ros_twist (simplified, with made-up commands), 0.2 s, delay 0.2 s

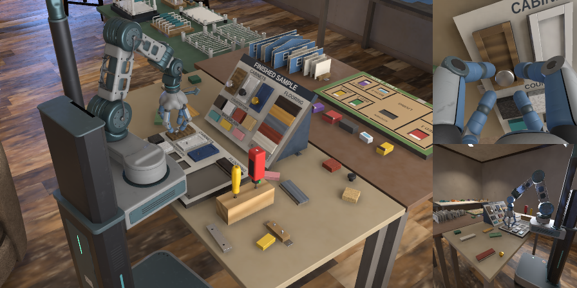R 365 213 71, 0 0 -100, -95 -33 0, 45, tips 0 -32 157, 32 0 157, 0 32 157, -32 0 157. Base. Camera -657 -1077 1137, 57 59 -58, 71 -70 -1

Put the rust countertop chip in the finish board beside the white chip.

twist: {linear: {x: 0.000, y: 0.000, z: 0.000}, angular: {x: 0.00, y: 0.00, z: 0.00}}
gripper: {position: 0.046}
thumb: {thumb_x: 0.000, thumb_y: 0.000, thumb_z: 0.000}
index: {index_x: 0.000, index_y: 0.000, index_z: 0.000}
middle: {middle_x: 0.000, middle_y: 0.000, middle_z: 0.000}
ring: {ring_x: 0.000, ring_y: 0.000, ring_z: 0.000}
cmd_vel: {linear: {x: 0.000, y: 0.000}, angular: {z: 0.00}}
